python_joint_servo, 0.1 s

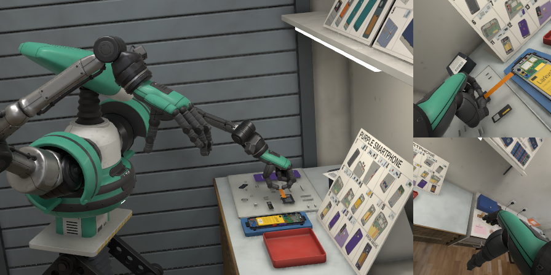R joints 20 118 20 94 -65 83 -167, 415 -413 1301, 0 0 -100, 100 0 0, 96, tips 15 -12 123, 21 106 124, 4 106 125, -13 107 122, -28 104 102. L joints 48 90 -54 117 56 -51 51, 474 394 906, 1 0 -100, -98 -18 -1, 1, tips 18 -34 107, 19 -56 108, 7 -45 64, -10 -42 58, -22 -41 52. Torso joints 255. Base. Camera 797 -1554 1650, -26 93 -27, 96 25 -9
right.servo_j([0.349, 2.053, 0.357, 1.640, -1.135, 1.456, -2.915])
right.gripper.move(0.096)
right.move_thumb(0.015, -0.012, 0.123)
right.move_index(0.021, 0.106, 0.124)
right.move_middle(0.004, 0.106, 0.125)
right.move_ring(-0.013, 0.107, 0.122)
right.move_little(-0.028, 0.104, 0.102)
left.servo_j([0.837, 1.576, -0.949, 2.048, 0.971, -0.892, 0.882])
left.gripper.move(0.001)
left.move_thumb(0.018, -0.034, 0.107)
left.move_index(0.019, -0.056, 0.108)
left.move_middle(0.007, -0.045, 0.064)
left.move_ring(-0.010, -0.042, 0.058)
left.move_little(-0.022, -0.041, 0.052)
torso.move(0.255)
base.move(0.000, 0.000, 0.000)

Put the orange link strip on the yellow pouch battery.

left.servo_j([0.837, 1.551, -0.941, 2.030, 1.065, -0.822, 0.675])
left.gripper.move(0.000)
left.move_thumb(0.018, -0.038, 0.105)
left.move_index(0.020, -0.053, 0.105)
left.move_ring(-0.010, -0.041, 0.058)
left.move_little(-0.021, -0.041, 0.052)
